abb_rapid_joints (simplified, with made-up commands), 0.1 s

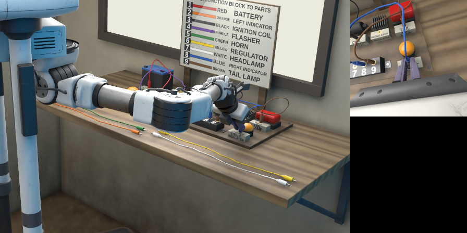R joints 65 90 -96 106 69 -48 30, 851 -45 56, 60 23 -76, 35 -94 0, 10. Torso joints 627. Base. Camera -218 -1372 727, 49 80 -36, 86 -51 5
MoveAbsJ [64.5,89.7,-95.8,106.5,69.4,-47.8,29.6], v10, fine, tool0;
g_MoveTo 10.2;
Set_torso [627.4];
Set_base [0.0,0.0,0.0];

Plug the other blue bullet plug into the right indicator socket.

MoveAbsJ [64.5,89.6,-95.8,106.5,69.4,-47.8,29.7], v20, fine, tool0;
g_MoveTo 23.2;
Set_base [0.1,0.0,0.0];
